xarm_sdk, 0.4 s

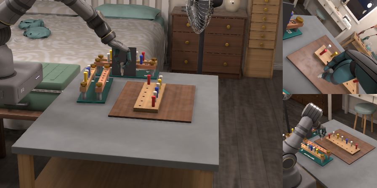R 494 241 110, 0 0 -100, 100 4 0, 4, tips 13 31 104, 18 47 105, 3 47 105. Base. Camera 834 -1588 662, -13 93 -34, 99 15 2
arm.set_servo_cartesian([493.7, 240.6, 109.8, 179.7, 0.1, 92.5])
arm.set_gripper_position(38)
arm.move_thumb(13.4, 30.9, 104.3)
arm.move_index(18.2, 47.2, 105.1)
arm.move_middle(3.3, 47.1, 105.2)
base.move(0.0, 0.0, 0.0)

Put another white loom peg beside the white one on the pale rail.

arm.set_servo_cartesian([385.5, 254.0, 118.8, 180.5, 0.1, 94.4])
arm.set_gripper_position(0)
arm.move_thumb(13.4, 40.8, 101.3)
arm.move_index(17.6, 40.6, 103.0)
arm.move_middle(3.8, 43.0, 103.2)
base.move(-0.1, 0.0, 0.0)
